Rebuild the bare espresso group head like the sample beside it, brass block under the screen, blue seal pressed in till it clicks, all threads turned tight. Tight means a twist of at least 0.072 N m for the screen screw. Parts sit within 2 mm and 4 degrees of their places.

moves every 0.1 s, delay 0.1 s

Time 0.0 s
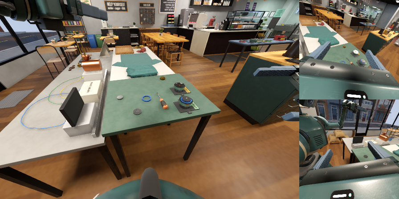C538 R566530296401507512509470595110e620585242 L459499345548517586588499452110e384545283

hold
R500497500 L500498500
R500491500e500491500 L500491500e500491500
R500483500e500483500 L500483500e500482500
R500476500e501477501 L500475499e501477501
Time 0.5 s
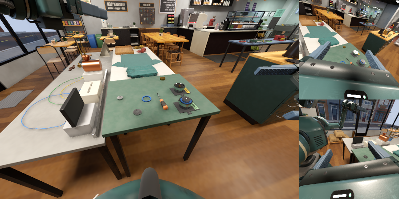C538 R566530296401507512509470595110e620586242 L459498345548517586588499452110e384546283

R500475500e502476501 L500475500e501477502
R500477500e501477501 L500477500e501477501
R500480500e500480500 L500480500e500479500
R500481500e499481500 L500481500e500481500
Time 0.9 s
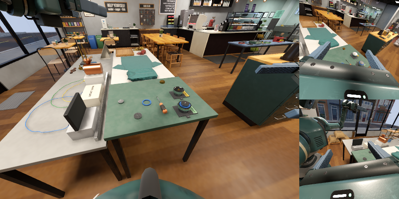C538 R566529296401507512509470595110e621585242 L459497345547517586588499452110e385545284

R500480500e499480500 L500480500e500480500
R500483500e498482498 L500483500e499481498
R500490500e497488497 L500490500e498487497
hold
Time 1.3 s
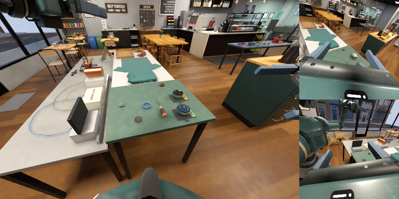C538 R566530296401507512509470595110e621586242 L459498345548517586588499452110e385545284

hold
hold
hold
hold
B502498503
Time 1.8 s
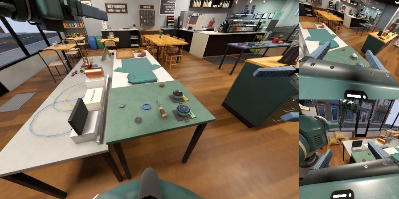C538 R566531296401507512509470595110e620585242 L459499345547517586588499452110e384545283

B509494511
B519487522
B528481533
B536476543
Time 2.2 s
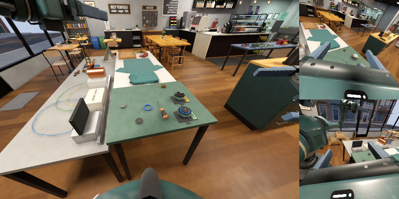C538 R566530296401507512509470595110e620586243 L459499345548517586588499452110e385545284

B543472551
B548469556
B551468559
B552468561
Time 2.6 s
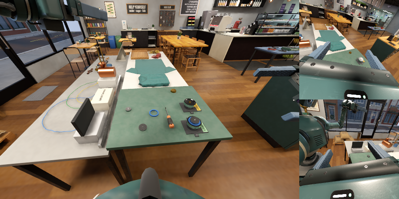C538 R566530296401507512509470595110e620585242 L459499345547517586588499452110e384545283

B551468560
B548469557
B543472551
B536476544
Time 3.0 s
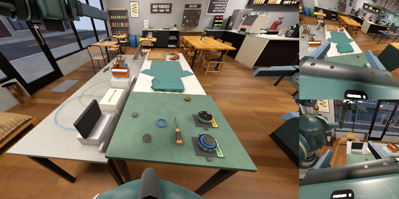C538 R566531296401507512509470595110e620585242 L459499345547517586588499452110e384545283

B529481535
B520487525
B511493513
hold
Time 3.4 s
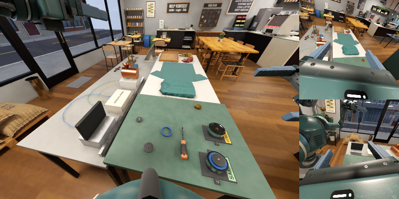C538 R566531296401507512509470595110e620585241 L459499345548517586588499452110e384545283

hold
hold
hold
hold
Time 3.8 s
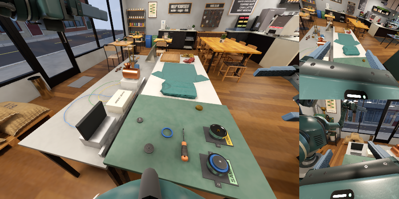C538 R566530296401507512509470595110e620585242 L459499345548517586588499452110e384545283

hold
hold
R502508510498504500500
R505516521495509499500
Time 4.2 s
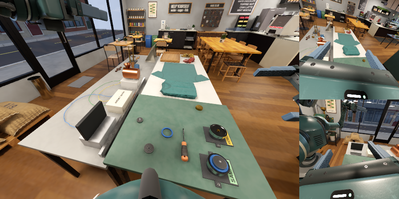C538 R566531297401507512510470595110e620585242 L459499345547517586588499452110e384545283

R509526533493514498500
R511532541491518498500
R512536545490520498500
R513537546490520498495
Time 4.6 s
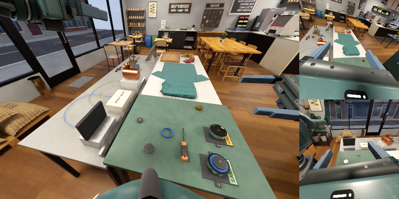C538 R570542311406512532530480593110e619587239 L459499345548517586588499452110e384545283

R513538547490521498500
R513538547490521497496
R514538546490521497500
R514538545490521498496
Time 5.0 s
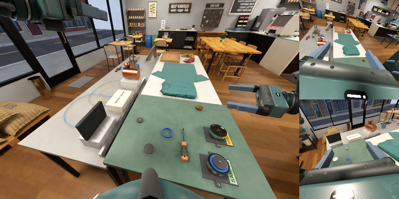C538 R576558331420521556555492583102e619588236 L459499345547517586588499452110e384545283

R514538545490521498500
R514538545490521497497
R515539545490521497500
R515539545490521498497
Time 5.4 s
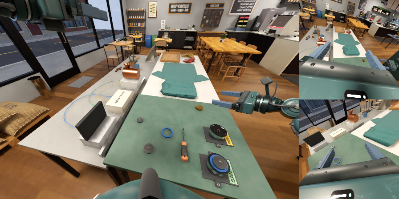C538 R582575349440533573577500564095e621585239 L459499345547517586588499452110e384545283

R515539544489521498500
R515539543489521498496e487507530
R515539542490522498500e480514533
R514540542490522498497
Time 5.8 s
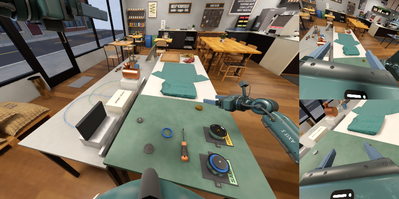C538 R588592367464547581593506538088e619585249 L459499345547517586588499452110e384545283

R515541542490521498500
R515541541490521498496
R515542539489521498500
R514541538489521498500
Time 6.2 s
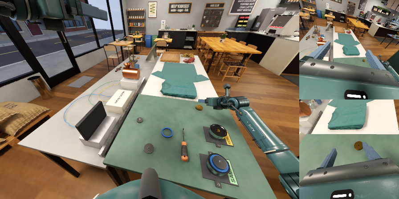C538 R595609384491559580600506508081e607590264 L459499345547517586588499452110e384545283

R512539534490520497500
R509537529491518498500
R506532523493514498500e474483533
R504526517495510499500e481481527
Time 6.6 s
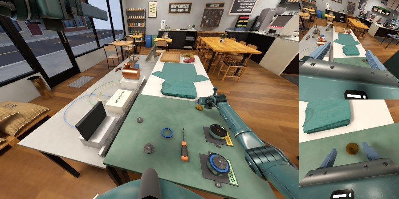C538 R600626397513570570598502480081e592589282 L459499345547517586588499452110e384545283

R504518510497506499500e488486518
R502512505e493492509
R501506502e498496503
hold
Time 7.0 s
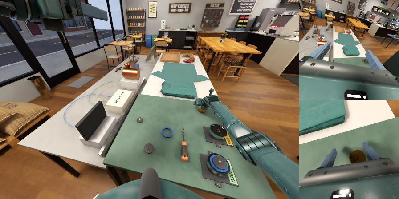C538 R602633401519572567596500473081e587583290 L459499345547517586588499452110e384545283

hold
hold
hold
R504498491495500502500
R507496482490500503500e516494495
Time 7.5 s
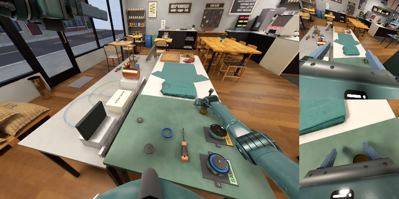C538 R601633401518573566596500473081e587583290 L459499345548517586588499452110e384545283

R508497477487500503500e519492494
R507501477488500503500e514496494
R506504482493500502500
R504505489497500501500
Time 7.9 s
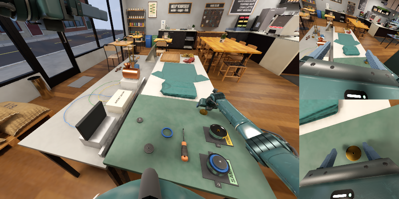C538 R605632392515583553596500473081e593581288 L459499345548517586588499452110e384545283

R503504495
hold
hold
hold
hold
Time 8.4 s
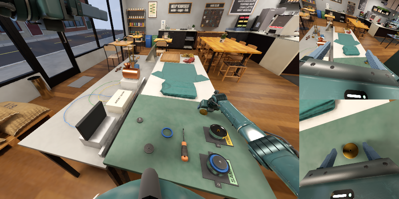C538 R606634390515584552596500473081e595582286 L459499345548517586588499452110e384545283

R500507500500500500495
R500514500500500500487
R500514500
R501508500
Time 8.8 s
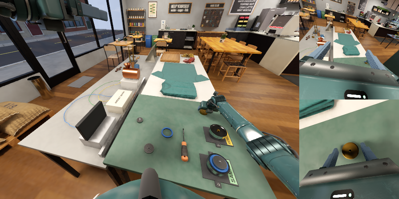C538 R606637390515584552596500473068e594582286 L459499345548517586588499452110e384545283

hold
hold
R499500500500500500479
hold
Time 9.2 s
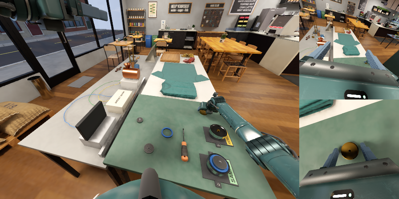C538 R606639390515584552596500473063e593583287 L459499345548517586588499452110e384545283

hold
R500500500
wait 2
R500494499500500500490
R500486496
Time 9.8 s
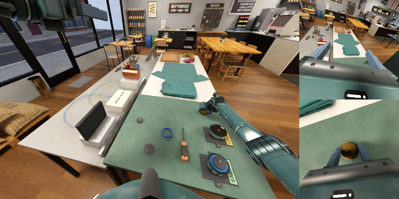C538 R606639390515584552596500473054e593583287 L459499345548517586588499452110e384545283

R500476488
R499469477
R498468465501501500500
R497472457
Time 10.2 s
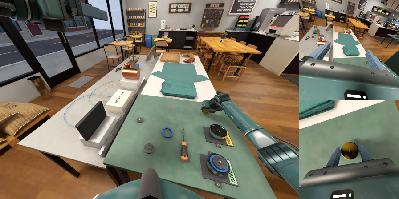C538 R605629383515584552596500473054e600583281 L459499345548517586588499452110e384545283

R496477451
R496480450
R495485449499501500500
R495490449
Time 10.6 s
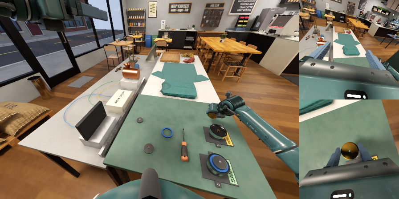C538 R603620363515584553596500472054e613584264 L459499345548517586588499452110e384545283

R496495453
R497499458
R497505467
R498509476
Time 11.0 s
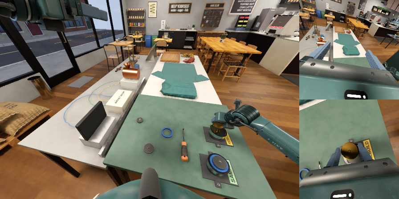C538 R601619344516584552596500471054e623579249 L459499345548517586588499452110e384545283

R499510487500501500500
R499509494
R499506498
R500502499
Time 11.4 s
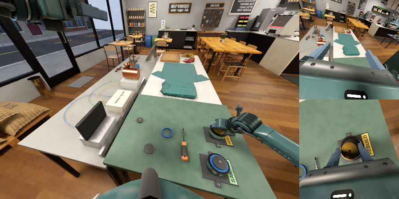C538 R600623339516584552596500471054e625577243 L459499345548517586588499452110e384545283

hold
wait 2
R501499501
R503500502
R504500503
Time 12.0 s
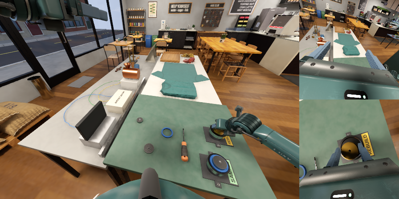C538 R601623339516584552596500471054e625577243 L459499345548517586588499452110e384545283

R504500504
R504500504
R502501502
R501502500
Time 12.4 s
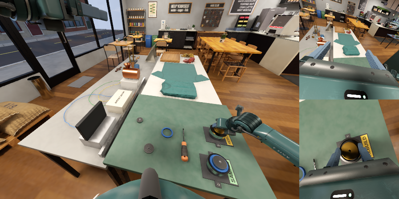C538 R603623341516584552596500471054e625577244 L459499345548517586588499452110e384545283

R500503500
R500504500
R500504500
R500503499
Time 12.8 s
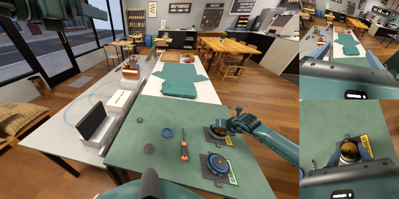C538 R603625341516584552596500471054e624578244 L459499345548517586588499452110e384545283

R500503499
R500504500
R500502500
hold
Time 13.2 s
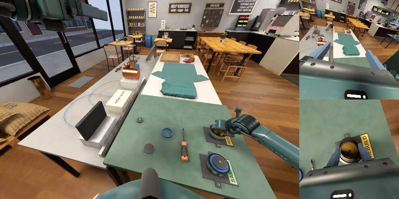C538 R603627341516584552596500471054e624578243 L459499345548517586588499452110e384545283

hold
R500501500500500500510
R500501500500500500508
hold
hold
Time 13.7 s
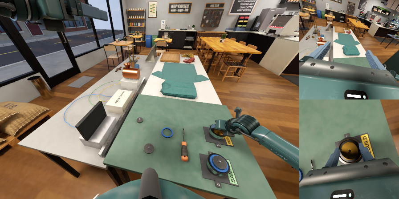C538 R603627341516584552596500471062e624579243 L459499345548517586588499452110e384545283

R500497500
R500490500
R492484499500499500500
R478483496500496500500
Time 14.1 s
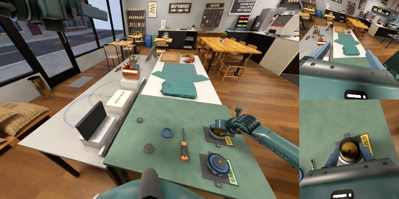C538 R603625341516584552596500471062e624578243 L459499345548517586588499452110e384545283

R463487493499494500504
R452493491499492500500
R446498490499491500506
R445500490499491500500
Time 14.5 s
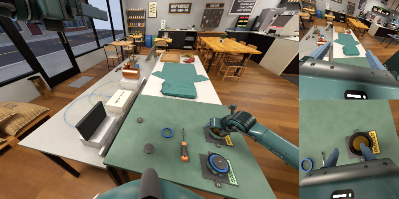C538 R589620338512584552598500478066e623580246 L459499345547517586588499452110e384545283

R445501490499491500503
R446503490499490501500
R446504490499490501500
R445504490498490500500
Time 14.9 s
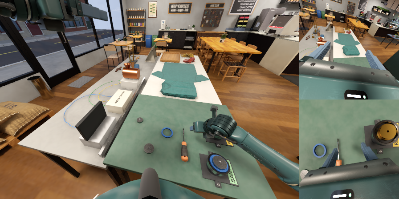C538 R566620334505585552600499492072e614589253 L459499345547517586588499452110e384545283

R445505490498491500505
R446506491499491500500
R446508490499491501500
R446509490499490501500e470512517
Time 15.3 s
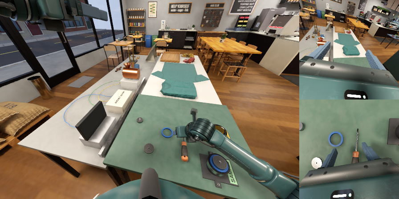C538 R542623330498586551600499506077e602597261 L459499345547517586588499452110e384545283

R446510490499490500500e476502525
R446511490499490500500e477496528
R450512490499491501503e478495526
R455514490498492501500e478497521
